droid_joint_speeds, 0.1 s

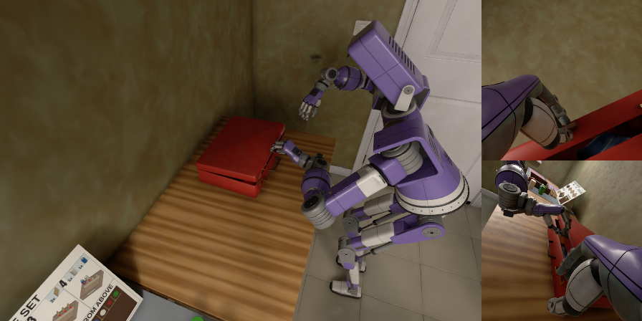R joints 33 69 4 119 103 -69 -37, 417 -256 182, 8 16 -98, 45 88 17, 40, tips 15 19 125, 21 74 125, 4 74 125, -13 75 122. L joints 77 34 -95 116 -56 -74 109, 522 -13 143, 84 -29 -46, -48 3 -88, 6, tips 15 -32 124, 21 -52 124, 3 -54 126, -13 -53 122. Torso joints 404. Base. Camera 291 1000 1009, 28 -68 -67, -94 -35 -3

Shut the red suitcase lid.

[-0.02, 0.00, 0.02, 0.00, 0.00, 0.00, 0.00, 0.59, 0.000, 0.000, 0.000, 0.000, 0.000, 0.000, 0.000, 0.000, 0.000, 0.000, 0.000, 0.000, -0.05, -0.01, -0.02, -0.02, -0.06, -0.01, 0.02, 1.00, 0.000, 0.000, 0.000, 0.000, 0.000, 0.000, 0.000, 0.000, 0.000, 0.000, 0.000, 0.000, 0.000, 0.000, 0.000, 0.00]
